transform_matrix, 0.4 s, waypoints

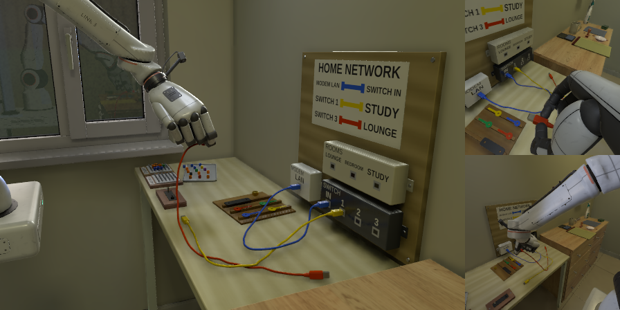R 597 44 219, 41 14 -90, 20 -98 -6, 1, tips 25 51 154, 26 82 156, 9 65 88, -14 62 79, -31 59 72. Base. Camera 262 -917 462, 38 89 -26, 92 -40 0
matrix: 0.890 0.197 0.410 0.597 0.153 -0.979 0.137 0.044 0.429 -0.059 -0.902 0.219; gripper: 0.001; thumb: 0.025 0.051 0.154; index: 0.026 0.082 0.156; middle: 0.009 0.065 0.088; ring: -0.014 0.062 0.079; little: -0.031 0.059 0.072
base: 0.000 0.000 0.000

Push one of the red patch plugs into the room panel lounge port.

matrix: 0.904 0.140 0.404 0.653 0.111 -0.989 0.095 -0.013 0.413 -0.041 -0.910 0.210; gripper: 0.000; thumb: 0.027 0.059 0.151; index: 0.028 0.074 0.151; middle: 0.009 0.064 0.089; ring: -0.014 0.062 0.080; little: -0.031 0.059 0.071
